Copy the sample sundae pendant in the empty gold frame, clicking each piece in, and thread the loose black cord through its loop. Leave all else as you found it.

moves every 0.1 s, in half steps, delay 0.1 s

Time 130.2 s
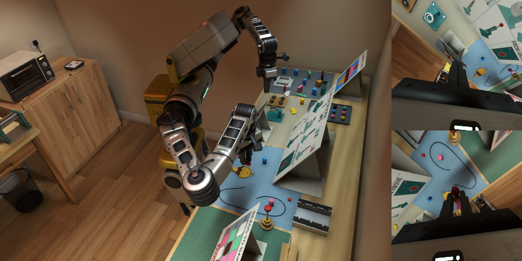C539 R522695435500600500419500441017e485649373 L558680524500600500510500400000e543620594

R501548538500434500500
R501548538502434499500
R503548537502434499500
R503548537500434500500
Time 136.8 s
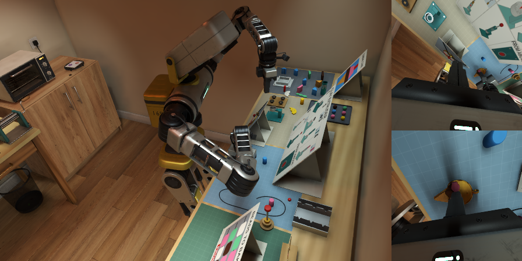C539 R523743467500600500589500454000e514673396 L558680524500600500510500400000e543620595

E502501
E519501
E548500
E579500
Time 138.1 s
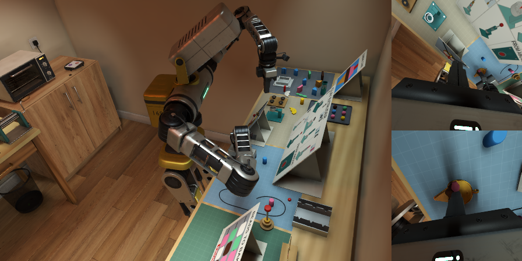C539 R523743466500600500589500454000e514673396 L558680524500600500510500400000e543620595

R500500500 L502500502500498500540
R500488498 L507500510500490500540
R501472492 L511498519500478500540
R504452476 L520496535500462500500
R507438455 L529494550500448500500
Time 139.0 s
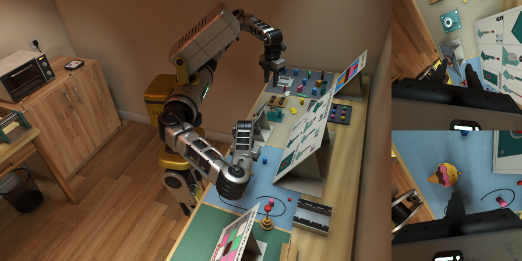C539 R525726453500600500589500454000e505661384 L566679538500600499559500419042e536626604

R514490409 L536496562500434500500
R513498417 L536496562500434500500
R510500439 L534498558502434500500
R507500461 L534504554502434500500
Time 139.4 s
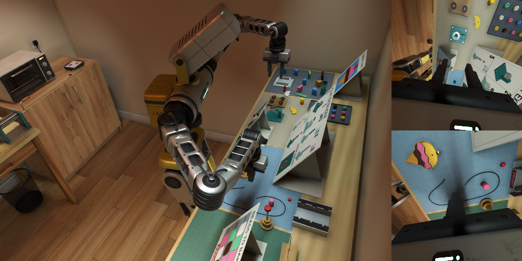C539 R528722434500600501589501454000e488657374 L574677552500600499591500458042e532632610

R505500482 L531518550502434500500
L527530544500434500500
L523540539500434498500
L522548537502434498500
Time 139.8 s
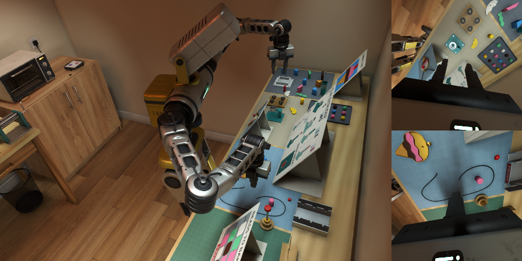C539 R529722429500600500589500454000e484656373 L581681563499600499600501508042e529637613

L522550537502434500500
L522548537500434500500
L522548537500434500500
L521548539500434500500e496526506
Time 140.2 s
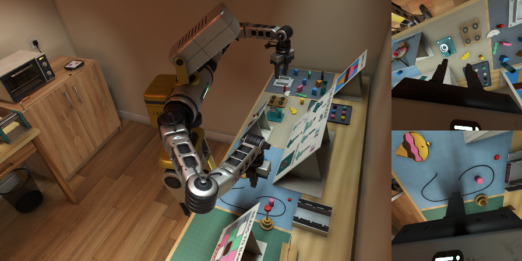C539 R529722429500600500589500454000e484656373 L586691572500600500583500556042e528642615

L523548539500432498500
L522548537500432498500
L522548535500434500500
L520548537500434500500
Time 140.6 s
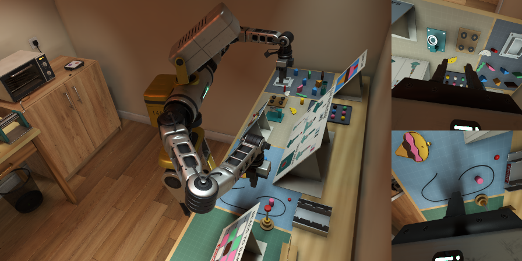C539 R529722429500600500589500454000e484656373 L591702580500600500544500590042e528646615

L522548537500434500500
L522548537500434500500
L522548537502434500500
L522550537502434500500
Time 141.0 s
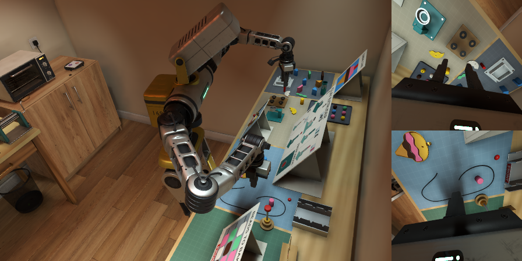C539 R529722429500600500589500454000e484656373 L596713588500600499494501600042e529647615

L522550537500434498500
L520548537500434498500
L520546537500434500500e519516489
Re502492500 L522548537500434500500
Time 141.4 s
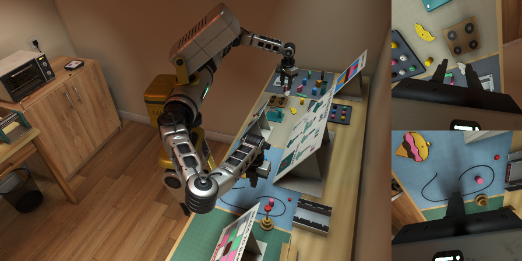C539 R529722429500600500589500454000e484656373 L600724597500600500446500584042e533649612

L520546535500438500500
R500500500 L518542531500446500500
L511536519502464500500
L507528510502482498500
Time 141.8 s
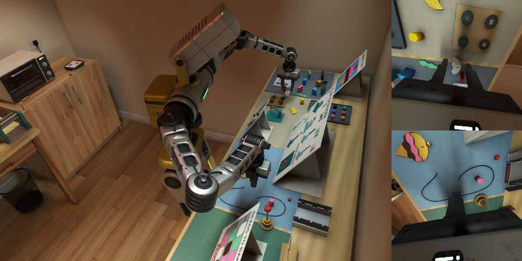C539 R529722429500600500589500454000e484655373 L605734604500600499414500550042e538652609

L502516504
L500504502500500500500
hold
hold
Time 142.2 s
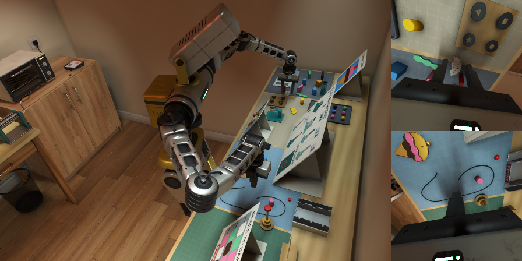C539 R529722429500600500589500454000e484655373 L606738606500600500410500543042e540653607

hold
hold
hold
L500500498
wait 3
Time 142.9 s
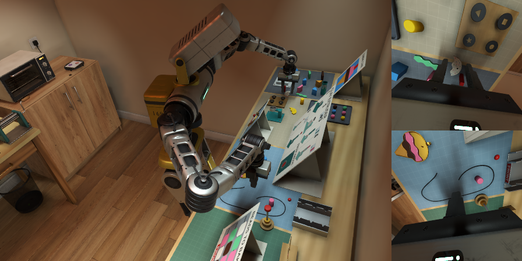C539 R529722429500600500589500454000e484655373 L606738605500600500410500543042e540653607

L500512506
L499524508
L498528506
L498524504500498500500
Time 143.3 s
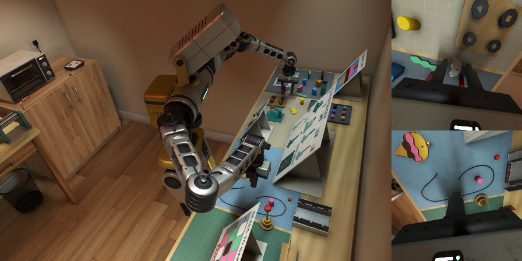C539 R529722429500600500589500454000e484655373 L605742606500600500410500543042e541654607

L500516502
hold
L500500498
hold
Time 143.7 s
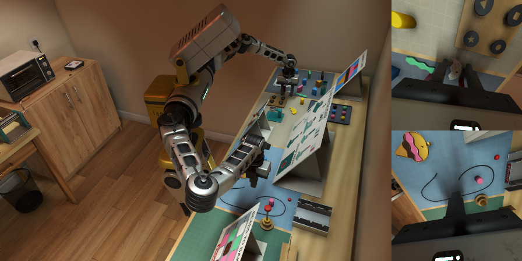C539 R529722429500600500589500454000e484655373 L605744607500600500410500543042e542656606

L500500500500500500460
L500500502500500500460
L500500500500500500470
hold
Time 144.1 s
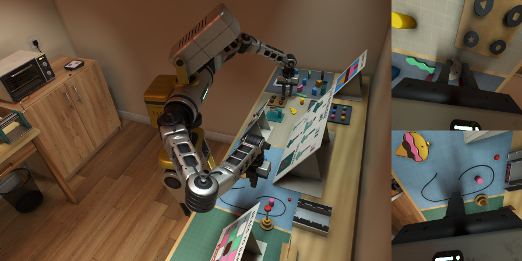C539 R529722429500600500589500454000e484655373 L605744606500600500410500543027e542656606

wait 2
R500484500 L498484498500502500500
R500464500 L498464494500508500500
R500440500 L493440480500522500500
R500418500 L488424465500536500500
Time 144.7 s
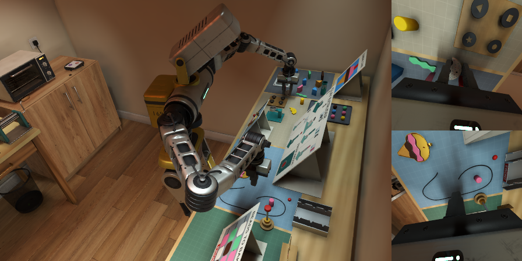C539 R529718429500600500589500454000e484654373 L605740606500600500411500545027e540654607

R498402500 L485412457500542500500
R498398500 L485406455500546502500
R500402500 L485404455500546502500
R502412500 L485406453500546500500
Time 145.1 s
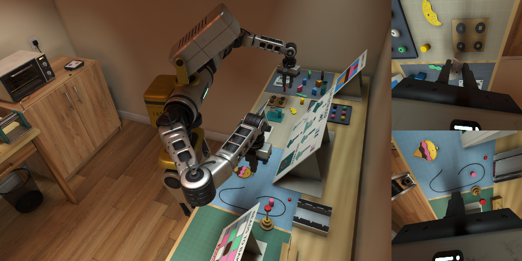C539 R529698429500600500589500454000e483647373 L602722597500600500429500570027e533650612

R500434500e502468504 L483410449498548500500
R500458500 L480416441500550502500
R500482500 L477432427500552502500
L472450416500554502500
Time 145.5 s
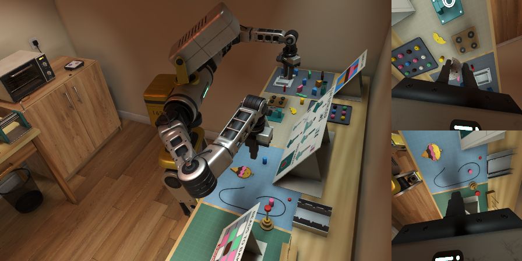C539 R529683429500600500589500454000e484640374 L598701586501600500459500591027e531646613

L470468406500552500500
L467484400498548500500
L467496398498548502500e528480476
R502500500 L467500398500548500500e532474470
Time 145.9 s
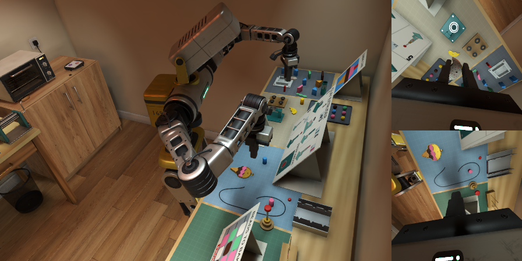C539 R529682429500600500589500454000e484640374 L592693565501600500498500600027e535643610

L467500398500546500500
L463500398498546500500
L459500400498546500500
L455500403498546500500
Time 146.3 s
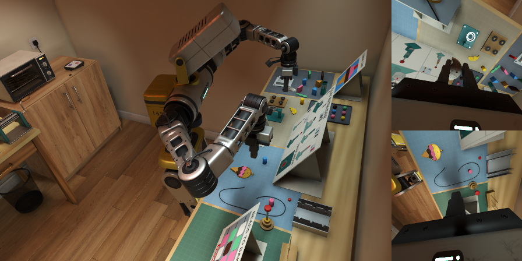C539 R529682429500600500589500454000e484640374 L584693543501600500534499594027e544638602

L450500407500548502500
L444500412500548500500e534478446
L438504414498546500500e532478442
L434508416498548500500
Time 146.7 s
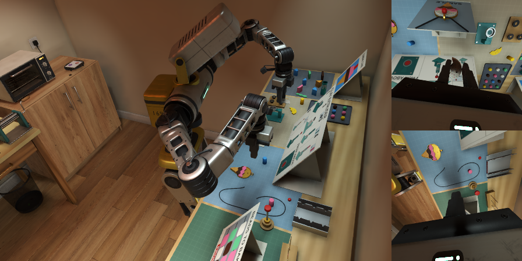C539 R529682429500600500589500454000e484640374 L573694522500600501566499576027e552634590

L435518420500548500500
L437532424500548500500
L439546428500548502500
L443558432498548502500
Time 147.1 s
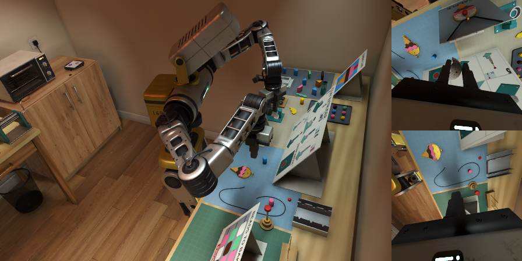C539 R529682429500600500589500454000e484640374 L559698504501600500589499547027e560632575

L448566435498548500500e523524418
L450570439498548500500
L450570439500546500500
L450570439500546500500
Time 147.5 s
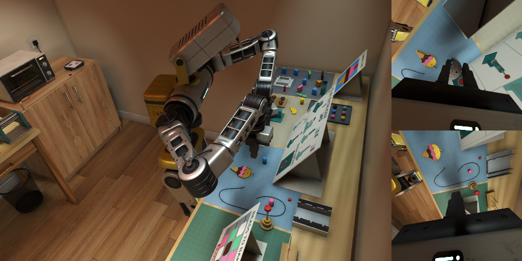C539 R529682429500600500589500454000e484640374 L547712489500600500599500511027e565638556

L450570439498546500500
L450570439498546500500
L452566443498544500500
L459560449500540500500
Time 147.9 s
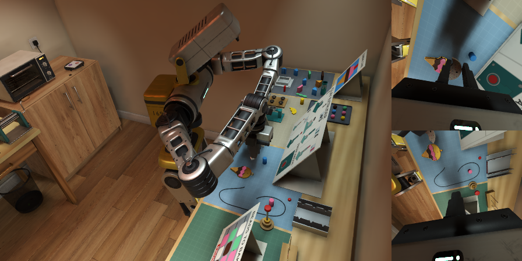C539 R529682429500600500589500454000e484640374 L536728476500600500597500475027e566648536

L472548466500526500500
L487536485498512500500
L496518496
hold
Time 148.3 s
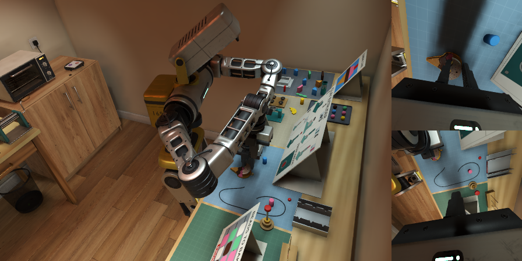C539 R529682428500600500589500454000e484640374 L529739468500600500590500455027e563656525

L500500500
hold
hold
L500504500
L498508500
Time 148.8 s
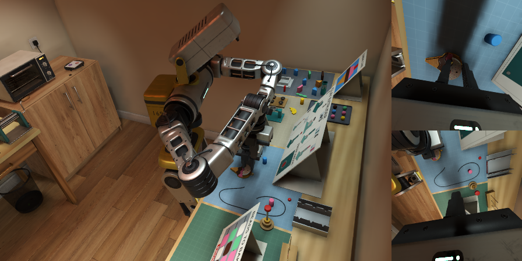C539 R529682429500600500589500454000e484640374 L529740468500600500590500455027e563656525

L498508500
L500508500
L502506500
L502504500
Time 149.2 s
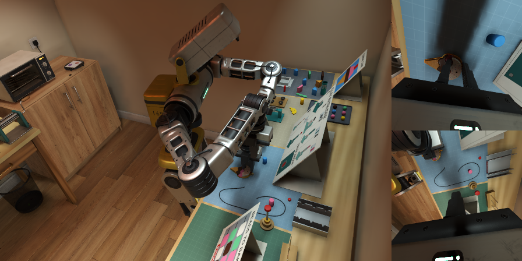C539 R529682429500600500589500454000e484640374 L529741468500600500590500455027e562657525

L502504500
L500506500
hold
L498504500500502500500
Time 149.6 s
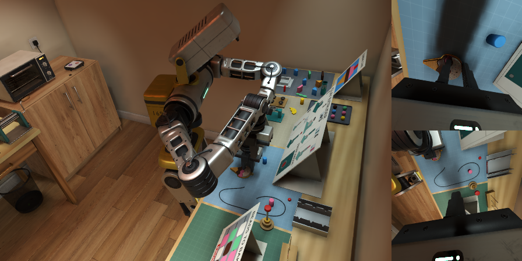C539 R529682429500600500589500454000e484640374 L529742468500600500590500455027e562658525

hold
L498504500500500500500
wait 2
L498498500
L498490500e500488498
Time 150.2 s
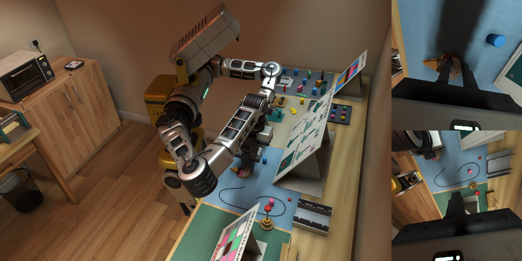C539 R529682429500600500589500454000e484640374 L529742468500600500589500455027e562658524

L500486500
L500486500
hold
hold
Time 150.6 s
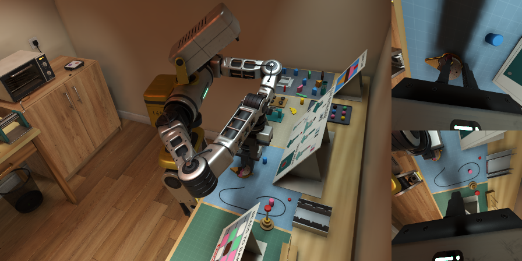C539 R529682429500600500589500454000e484640374 L529740468500600500589500455027e562656525

hold
L500504500
L500508500500498500500
L500508500
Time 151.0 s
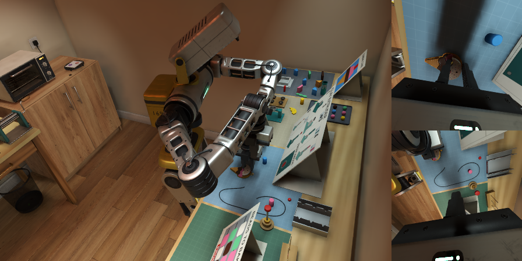C539 R529682429500600500589500454000e484640374 L529740468500600500589500455027e562656525

L500508500
L500508500
L502506500
L502504498
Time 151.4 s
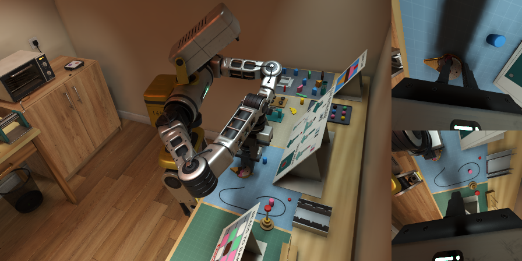C539 R529682429500600500589500454000e484640374 L529742468500600500590500456027e562657524

L500504500
hold
L498504502
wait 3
L500500500
L500498500
L500498500500504500500
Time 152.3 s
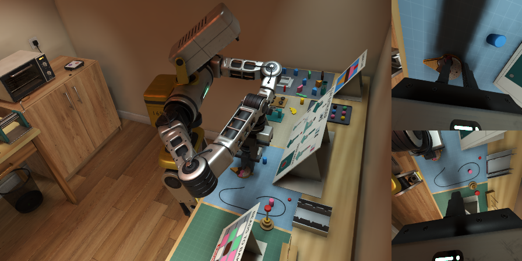C539 R529682429500600500589500454000e484640374 L529742467500600500590500456027e562657524

L502498500500506500500
L502500500500504500500
L500500500500502500500
hold
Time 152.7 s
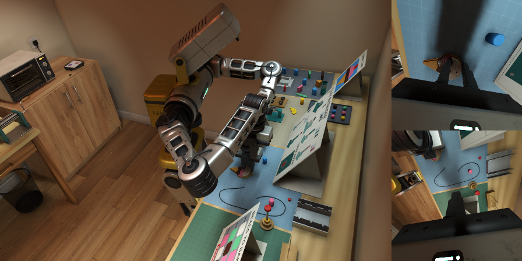C539 R529682429500600500589500454000e484640374 L529742467500600500588500453027e562657524

L500500500
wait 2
L500502500
L500504500
L500504500
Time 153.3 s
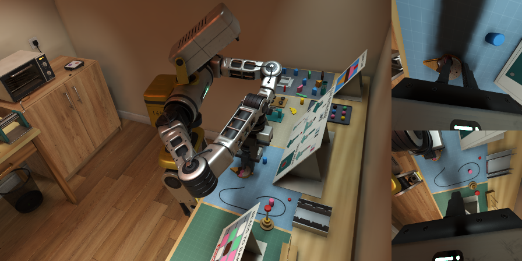C539 R529682429500600500589500454000e484640374 L529742467500600500588500453027e562657524

hold
hold
L500500500500500500510
L500500500500500500505
hold
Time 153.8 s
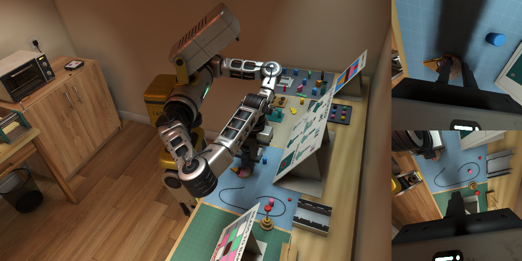C539 R529682429500600500589500454000e484640374 L529743467500600500588500453037e562657524

hold
L498500498
L494494496
L490488495
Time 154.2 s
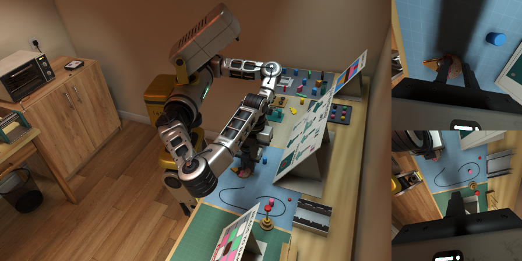C539 R529682429500600500589500454000e484640374 L529742467500600500588500453032e562657524

L486490493
L481494491
L486498493
hold
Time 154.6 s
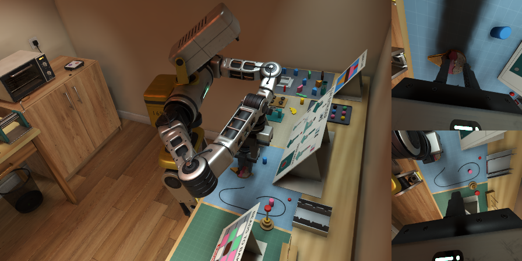C539 R529682429500600500589500454000e484640374 L525740466500600500588500453032e561657522

hold
hold
L500500500500500500468
hold
hold
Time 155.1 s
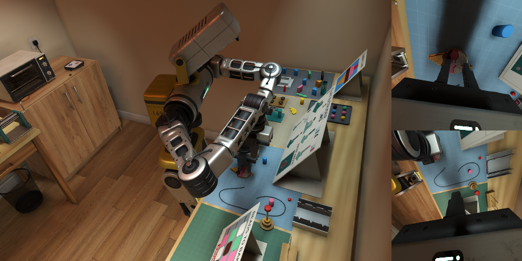C539 R529682429500600500589500454000e484640374 L525741465500600500588500453014e561657521

hold
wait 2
L502504500
L502512500
L500518500
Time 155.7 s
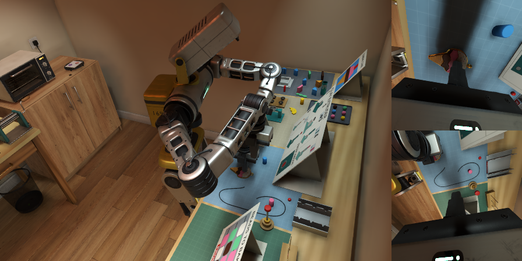C539 R529682429500600500589500454000e484640374 L525741465500600500588500453000e561657521

L500520500
L500524500
L500532500
L500534500
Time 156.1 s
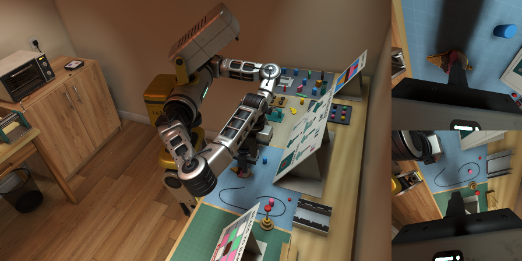C539 R529682429500600500589500454000e484640374 L525743465500600500588499453000e561658521

R502502496
R502500496
hold
L500530500
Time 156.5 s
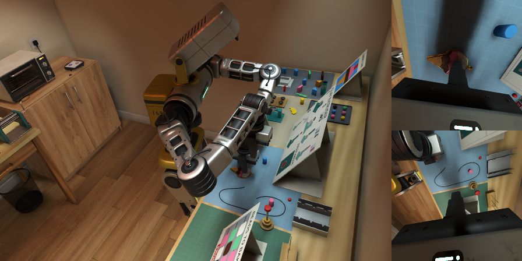C539 R528682429500600500589500454000e484640374 L525743465500600500588500453000e561658521

L500522500
L500514500
L500508500
L500504500
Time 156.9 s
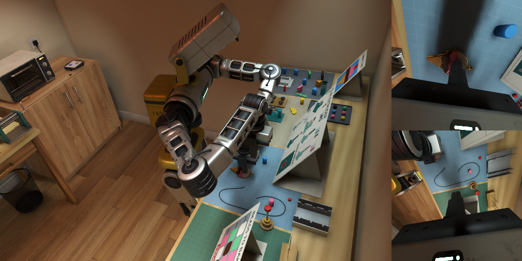C539 R529682428500600500589500454000e484640374 L525743465500600500588500453000e561658521

hold
hold
R498496504500510500524 L500490500
R500494502500522500500 L500472500
R506492474498538500500 L500448500
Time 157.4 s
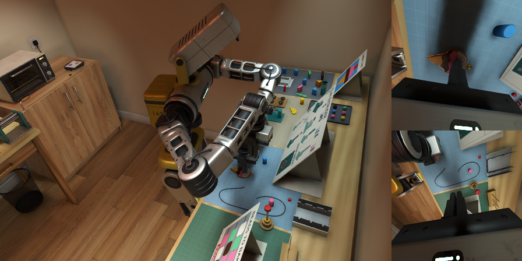C539 R529681429500600500586500449019e484640374 L525741465500600500588500453000e561658521

R514492439498552502500 L500428500
R520494414498560502500 L500414500
R524496404498562502500 L500408500
R525498400498564502500 L500406500
